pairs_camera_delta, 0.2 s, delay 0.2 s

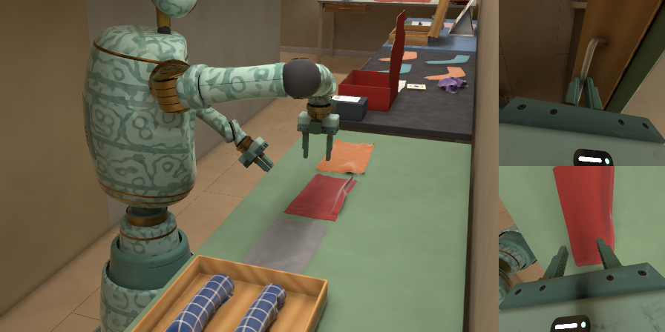R 196 -32 1630, 1 93 38, 94 12 -31, 55. L 85 16 2052, 73 68 -2, 59 -64 -49, 12. Base. Camera 1512, 0 -93 -38

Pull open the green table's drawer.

R: position x=-1 y=+0 z=+0 rotation rx=+0.0 ry=+0.0 rz=+0.1 | L: position x=-27 y=-4 z=+9 rotation rx=+0.0 ry=-0.2 rz=+0.2 grip=-12 | base forward=+0 left=+0 turn_left=+0.0
